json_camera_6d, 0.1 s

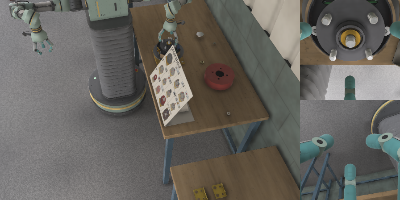R -652 -311 1806, 0 61 79, 58 -65 50, 50, tips 0 -33 147, 29 16 147, -29 17 147. L 132 -425 2010, 0 60 80, 68 59 -44, 112, tips 0 65 149, 55 -32 149, -54 -32 148. Base. Camera 1518, 0 -61 -80
{"right": {"position": [-0.652, -0.311, 1.806], "rotation": [-0.815, -0.461, 0.352, 0.580, -0.647, 0.495], "gripper": 0.050, "thumb": [0.000, -0.033, 0.147], "index": [0.029, 0.016, 0.147], "middle": [-0.029, 0.017, 0.147]}, "left": {"position": [0.132, -0.425, 2.010], "rotation": [0.737, -0.538, 0.409, 0.676, 0.588, -0.444], "gripper": 0.112, "thumb": [0.000, 0.065, 0.149], "index": [0.055, -0.032, 0.149], "middle": [-0.054, -0.032, 0.148]}, "base": [0.000, 0.000, 0.000]}

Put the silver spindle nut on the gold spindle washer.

{"right": {"position": [-0.652, -0.311, 1.806], "rotation": [-0.815, -0.462, 0.352, 0.580, -0.647, 0.495], "gripper": 0.050, "thumb": [0.000, -0.033, 0.147], "index": [0.028, 0.017, 0.147], "middle": [-0.028, 0.017, 0.147]}, "left": {"position": [0.132, -0.425, 2.010], "rotation": [0.737, -0.538, 0.409, 0.676, 0.588, -0.444], "gripper": 0.142, "thumb": [0.000, 0.081, 0.147], "index": [0.071, -0.041, 0.146], "middle": [-0.071, -0.041, 0.146]}, "base": [0.000, 0.000, 0.000]}
